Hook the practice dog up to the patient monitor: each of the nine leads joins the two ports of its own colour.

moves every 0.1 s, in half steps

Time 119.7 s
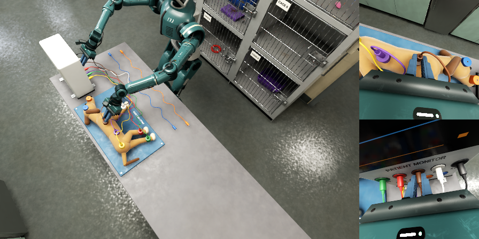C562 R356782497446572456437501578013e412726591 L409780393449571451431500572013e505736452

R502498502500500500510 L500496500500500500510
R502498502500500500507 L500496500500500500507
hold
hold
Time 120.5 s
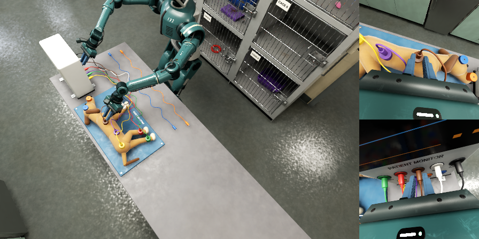C562 R358779499446572456438501578020e411724593 L412777396449571451431500573020e509733451

R536454535500516500500e500446529 L568448541498514482500
R545454546500526500500 L594456537498522470500
R548466553500534498500 L608476528500528461500
R547480559500540498500 L618494516499532457500
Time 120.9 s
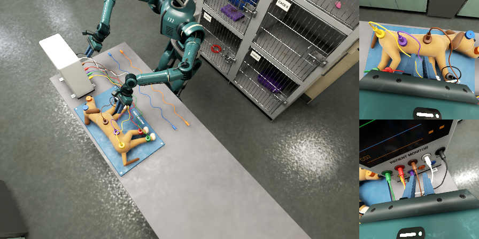C562 R368770510438572468455501589020e412713599 L432769403458580457446516583020e526726446

R549488565502540500500 L619502511499532455500
R549496567502540500500 L623504509499532455500
R552500569500540500500 L623502509499532455500
R550502569500538500500 L622504507499532455500
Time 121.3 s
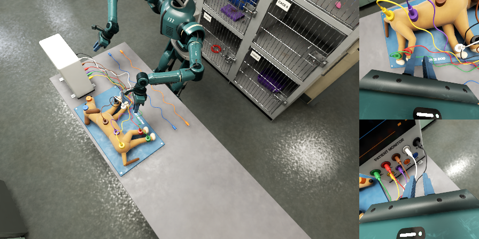C562 R378769524431571486482501598020e413707602 L457769404476590463473531591020e541725444

R552502569502540498500 L624502506499532455500
R552500569502540498500 L624500506499532455500
R554504568502540500500e510482498 L624502506499532455500
R551514567502540500500 L622504505499532455500e562508511
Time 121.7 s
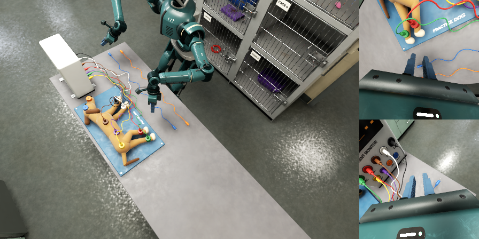C562 R388769537430571504507501600020e414703604 L480770405494593464502536593020e555727445

R551524565502540500500 L622508505499532455500
R547540559500540498500 L617524503501532455500
R542552554500540500500 L613542502499532455500
R537564547502540500500 L605560502499532455500
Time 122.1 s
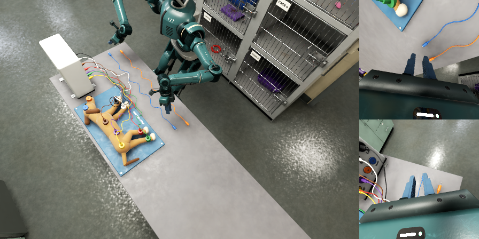C562 R398778551434571526538501593020e414706602 L507776406518590460538531587020e569732449

R535566541502540500500 L597570502499530455500
R533568540500540500500 L592572501499530455500
R531568538500540500500 L588570502497532456500
R530562536500538500500 L580564501497532458500
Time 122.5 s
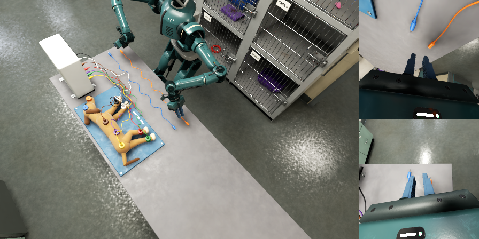C562 R405792559445571544563501578020e412715596 L526792406536580452564516575020e578737453

R527552531500538500500 L570554501497530460500
R519536522500530500500 L549538500499524467500
R513524514500522500500 L531524500499518476500
R506512507500512500500 L514510499499510486500
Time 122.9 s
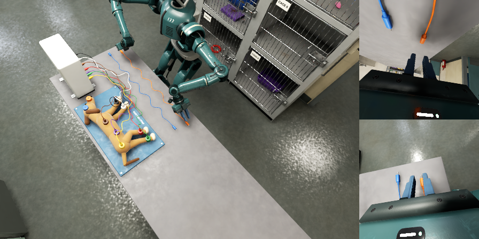C562 R409799563454570554577501564020e411722594 L536799406544571445578501563020e582739455

hold
hold
hold
R502518500 L500518500
R502536500 L502536498
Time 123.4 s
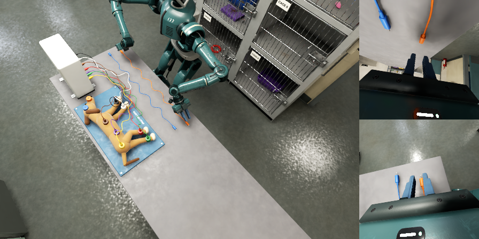C562 R409801564455571555577501563020e411723594 L536800406544571445578500563020e581739455

R502548498 L502548498
R500548498 L500548500
R500542500 L500542500
R500532500 L500532500
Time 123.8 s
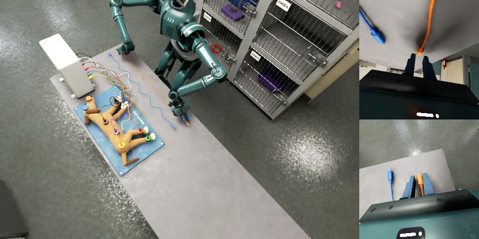C562 R409810563455570555578500563020e411729591 L536810406545570445578500563020e578738453

R500522500 L502522500
R500514500 L500514500
L500508500
hold
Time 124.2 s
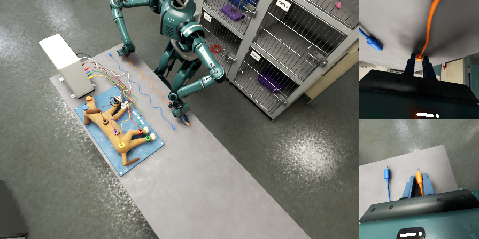C562 R409813563455570555577501563020e411731590 L536813406544571445578500563020e576738452

hold
R500504500500500498480 L500500500500500500480
hold
hold
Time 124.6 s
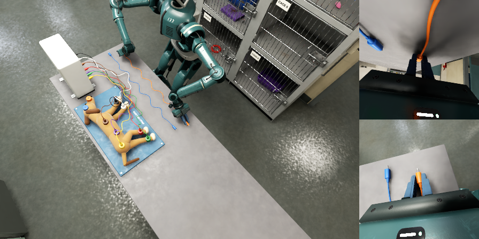C562 R409813563455571555577501563013e411731590 L536813406544571445578501563013e576739452

hold
hold
hold
R502494502 L500482500
R502480502 L496460501500498502500
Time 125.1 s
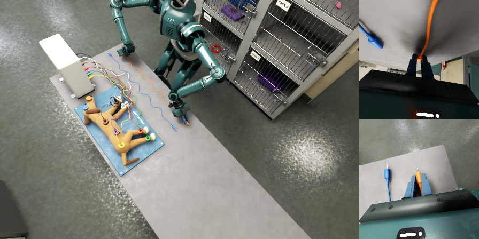C562 R409812563455571555577500563013e411731590 L536811406544571445578500563013e577739452

R497456497500494500500 L477426507502494508500
R492438493500484500500e501448514 L455400512503490516500
R487430486500476500500 L434390518505484525500
R482430481500470500500 L423398521507478531500
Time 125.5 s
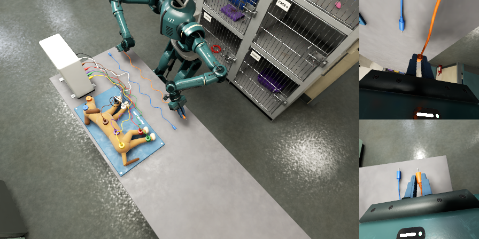C562 R408801562450571549570500571013e411722593 L528793408540577450573507568013e579738453

R479432478500466500500 L409408524508476535500
R477434476500464500500 L399420524508476537500
R474434473500464500500 L385446529508478537500
R471438469500464500500 L374474531508478535500
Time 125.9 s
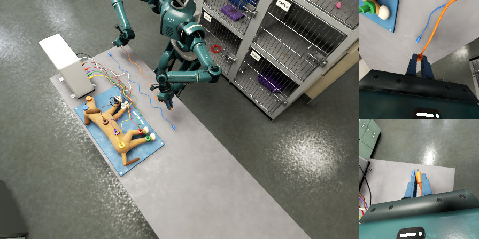C562 R402785556438571533547501588013e412711599 L503776415523589461554521582013e567733448

R463452461500464500500 L366494533508476535500
R455464454500466500500 L364500531508476537500
R450482447500466500500 L364502531508478537500e424482490
R449494443500464500500 L364502531508478539500e423484494
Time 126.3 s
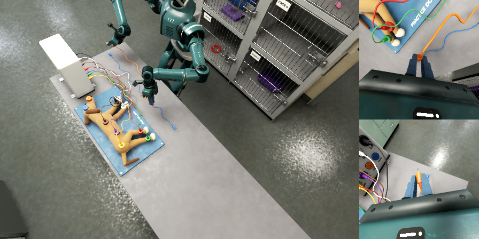C562 R393779546432571516523500597013e413707602 L474775422504595470532527591013e549728444

R449506443500464500500 L364502531506476540500
R449508443498464500500 L364502531506476538500
R449510443498464500500 L362500532508478537500
R449510443498464500500 L361500530508478539500
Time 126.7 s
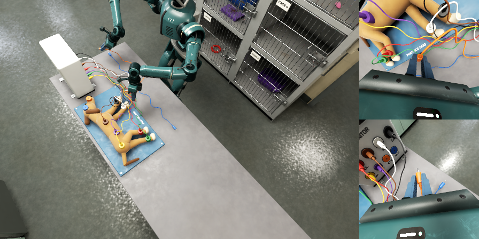C562 R382781533430571498497501600013e412709602 L445775429483595475508527596013e532727445

R449510443500464500500 L363502529506476540500
R449510443500464500500 L361502530506476538500
R451514445498464500500e495516497 L363506527506478538500
R452514447498464500500 L365512527506476538500
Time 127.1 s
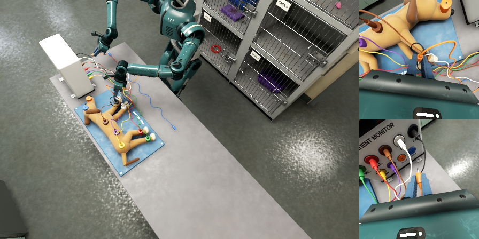C562 R371783522433571479472501596013e411713602 L416776436463590476485520597013e515730448

R452518447498464500500 L365518527506476540500
R452520449500464500500 L369522526506476540500
R457520454500464500500 L380522522504478538500
R465518460498466500500 L397516518504478536500
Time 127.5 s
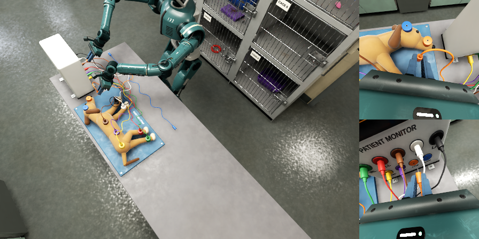C562 R362787511441572463448501585013e410719600 L390780442444578473465507593013e498736457

R475512471498472500500 L425510512505482532500
R484508481498478500500 L454506506503486524500
R494502491500488500500 L479502498501492512500
L493500497499498504500e500496502
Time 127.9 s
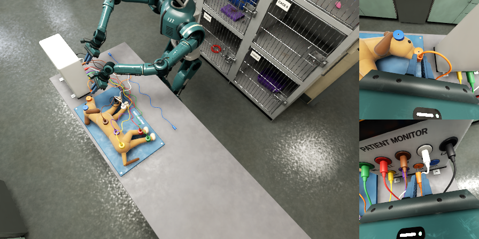C562 R359789508446571455437501578013e409723600 L381781443436571469456499590013e491739462

hold
hold
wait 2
R500502498
L502500498
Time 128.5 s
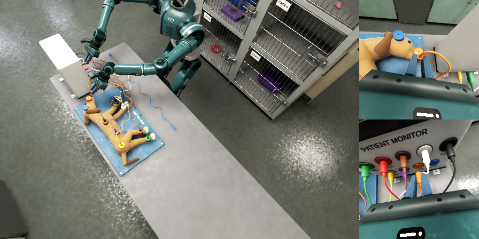C562 R359789508446571455437501578013e409723599 L381781443436571469456500590013e492739461

hold
hold
hold
R500518498 L484504493
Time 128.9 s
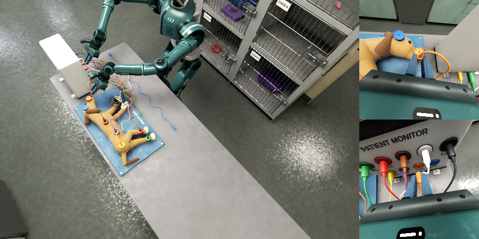C562 R359789508446571455437501578013e409723599 L381781443436571469456500590013e492739461

R497536497 L466506487
R492546493 L458512484
R488542490 L462516486
R488526490 L478518491
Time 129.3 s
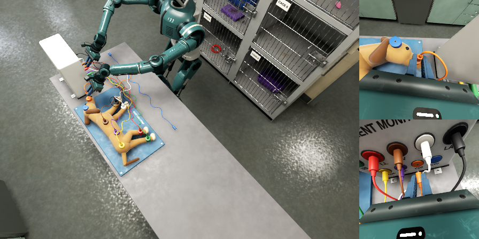C562 R358796507446571455437501578013e409728596 L375782440436571469456500590013e483741470

R487510488 L491518496
R488500490 L500514498
R488500490 L500514502
R490500490 L500516500
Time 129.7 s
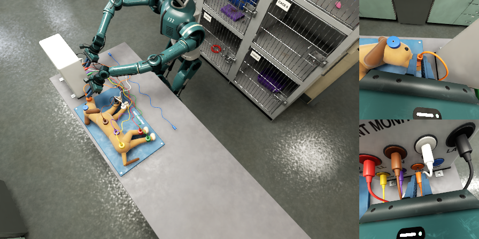C562 R355798504446571455437501578013e410730594 L373786439436570469456500590013e481743472

R492502491 L500518500
R492500493
L500512500500500500500
hold
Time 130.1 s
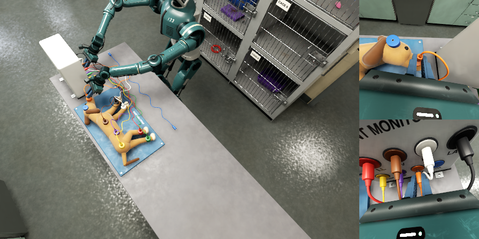C562 R354798504446572456438501578013e410731592 L373787439435570469456500590013e482743472

hold
L498514500
L498516500
hold
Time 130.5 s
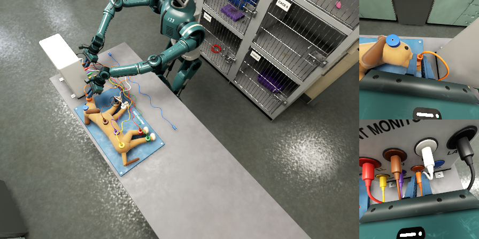C562 R354798504446572456438501578013e410731592 L373788439436570468456500590013e482744472

hold
R490500490 L500520500
R484500485 L500530500
R480500482 L500538500
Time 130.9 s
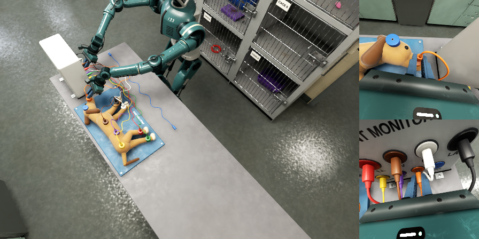C562 R353798503447572456438501578013e411732591 L373788439435569468456500590013e482744472

R479500480 L500546500
R475500479 L498554500
R473500477 L498556500
hold
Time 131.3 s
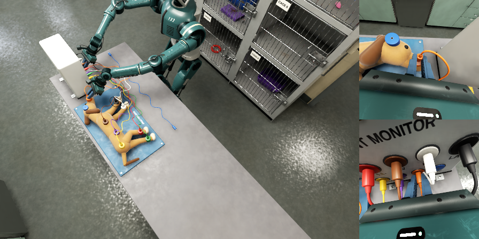C562 R352798502447573457438501578013e412734589 L373790439433567467456500590013e482746473

L500546500
R487500488 L500530500
R497500495 L500512500
R497500497 L500508500
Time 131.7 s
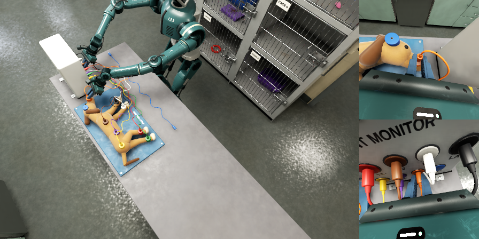C562 R352798502447573457438501578013e411733590 L373790439434568468456500590013e482745472

L500506500
hold
hold
R500500498 L500502500
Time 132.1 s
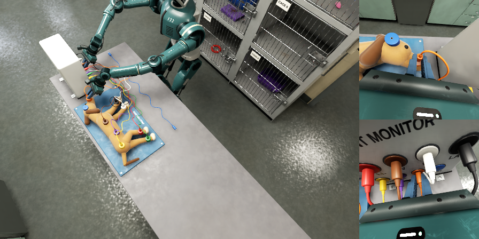C562 R352798502446572456438501578013e411733590 L373790439435569469456500590013e482745472

R504500501 L500496500
hold
hold
R504500501500498498510 L500496500500500500510
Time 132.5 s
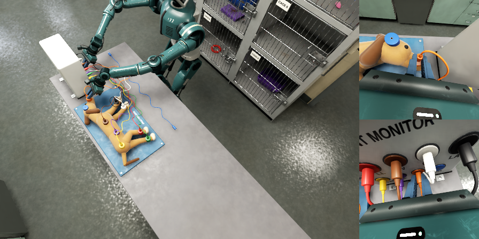C562 R352798502446571456438501578013e411732591 L373790439436570469456500590013e482744472

R504500501500500498507 L500496500500500500507
R504500501500500500500
hold
R500500500 L502500500
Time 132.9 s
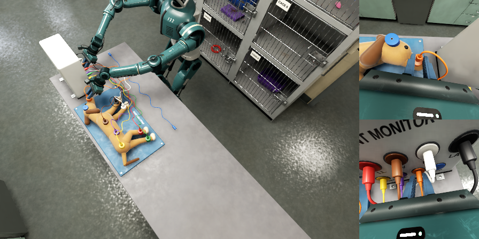C562 R353798503446572455437501578020e411732591 L373789439436570469456500590020e481744472

R503494503 L511488506
R508488509 L527474511500500498500
R518476517500508500500 L556456515498504492500
R526466525500516500500 L587446514496510482500
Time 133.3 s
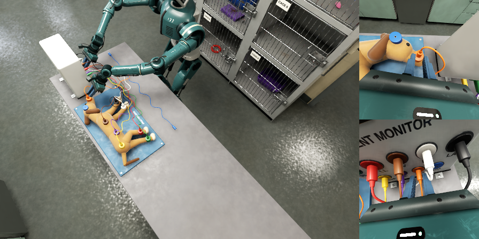C562 R355796504445572456439502579020e410729594 L379784441437571469457501590020e488740464

R527460531500526500500e503450512 L610458499494518473500
R528464535502536498500 L623480480492524463500
R529472539502540498500 L627498465493526457500
R530478543500538500500 L627504461493526457500
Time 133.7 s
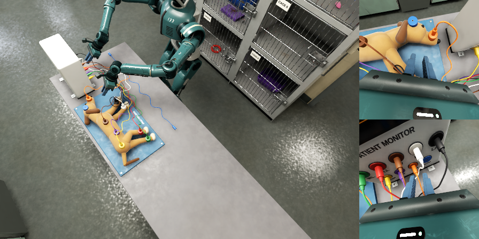C562 R360789511438572468456501590020e411720596 L400778439449581472470514595020e505733452

R529482549500538500500 L626506459493526459500
R529486551500540500500 L626504459493526459500e566478476
R532490553502540500500 L628504456493528457500
R532492553502538500500 L626502457493528457500
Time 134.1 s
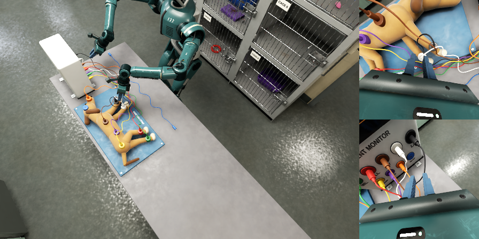C562 R366785521431571487483501598020e412714596 L426779431470592474494525597020e520729447

R532496553500538500500 L628502456491526457500
R530496553500540500500 L628502456491526459500
R532500554500540500500 L629502454493526459500
R534504552502538500500 L627502454493526457500
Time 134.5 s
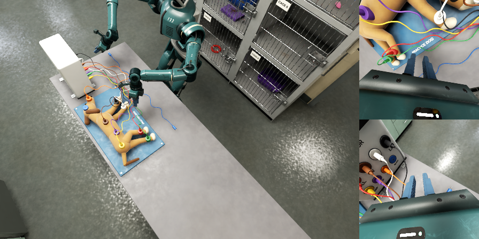C562 R374784534430571509515501599020e413712597 L456779420496596471524529593020e534728444

R531512551502538500500 L623510455491526457500
R531520551500540500500 L623520455491526457500
R530530547500540500500 L619536456491524459500
R528536543500538500500 L616546457491524459500
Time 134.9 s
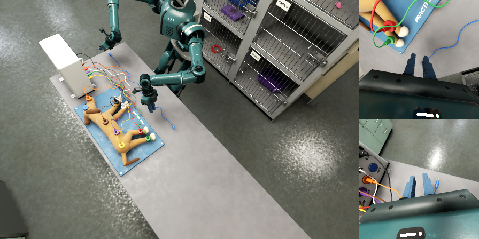C562 R380787544436571529542501591020e413714595 L482784411518591463549524584020e547730444

R524542538502538500500 L614554457493526459500
R524544536502538500500 L608554459493526459500
R521540532500540500500 L596550463491526459500
R520534526500538500500 L583542468492524461500e526508507
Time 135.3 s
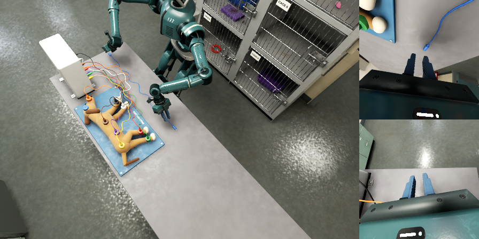C562 R385795551445571544562500578020e412720593 L502794403534582454567513573020e557734445

R514526519500530500500 L560528477493520469500
R509516512500522500500 L538516486493514477500
R503508505500512500500 L515508495497508488500
L504502499499502496500
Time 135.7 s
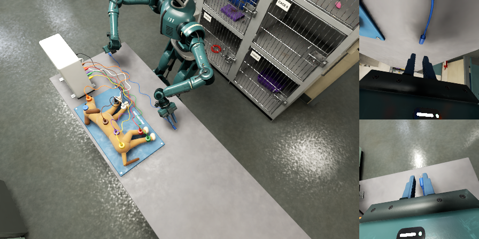C562 R388800555455571554577500564020e412724591 L514799398544571445577501563020e559735446

hold
R500498500 L500500500
R500502500 L500502500500500500500
R500518500 L502518498
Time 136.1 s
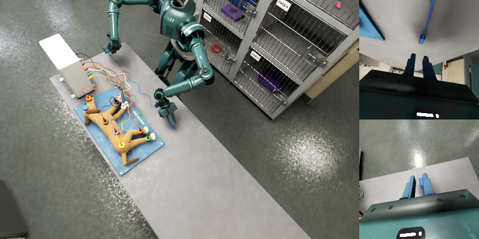C562 R388800555455571555577500563020e412724591 L514800398544571445578501563020e559735446

R500536500 L502536498
R500546498 L502546498
R500548498 L502548500
R500540500 L502540500
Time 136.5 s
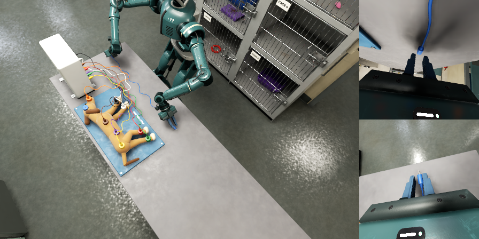C562 R388810555455571555578500563020e412730588 L515809398544571445577501563020e556737445

R500532500 L500532500
R500522500 L500522500
R500514500 L500514500
hold
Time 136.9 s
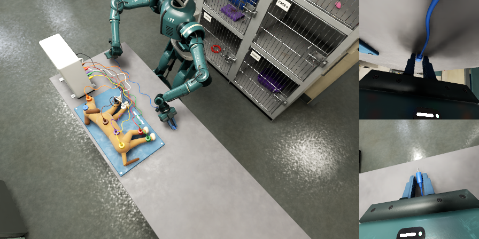C562 R388813555455570555578500563019e412733587 L514813398544571445577501563020e554738445

hold
hold
R502504500500500498480 L498504500500500500480
hold
hold
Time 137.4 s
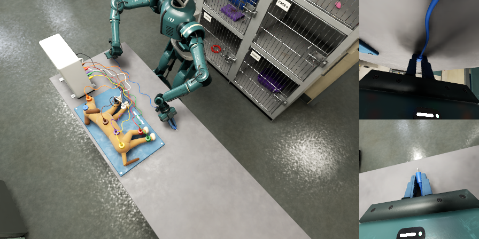C562 R388813555455571555578500563013e412733587 L515813398545570445577501563014e554738445

hold
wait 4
R500488500 L500486500
R500466500500498500500 L498466500500500502500
R498426498500490500500 L498428502502494508500
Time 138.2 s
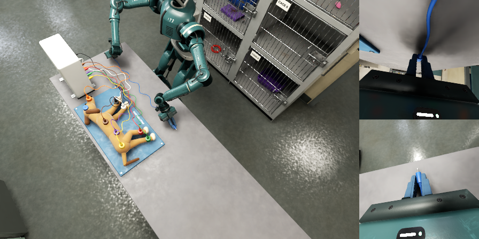C562 R388812555455571555577500563013e412731588 L514811398544571445577501563013e556737445

R498396498500480500500 L501398504502488518500
R495382497502466500500e504406538 L499384504502480528500
R495382495504456499500e508408547 L498386502501472535500
R494392493504452501500 L497398503504470538500
